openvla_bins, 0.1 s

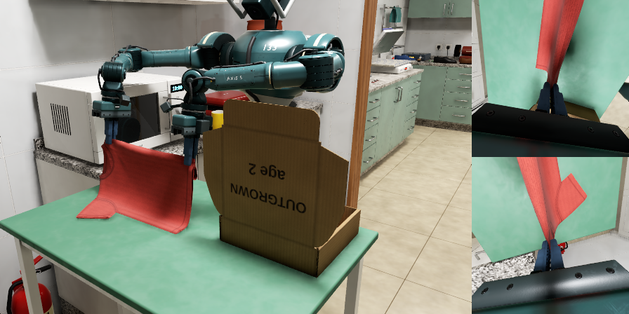R -391 -53 1272, -10 98 18, -58 9 -81, 4. L -123 10 1084, -10 98 18, 59 -9 80, 4. Base. Camera 528, 0 -95 -32

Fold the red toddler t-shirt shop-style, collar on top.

128 133 129 128 128 128 5 128 133 130 128 128 128 3 128 128 128
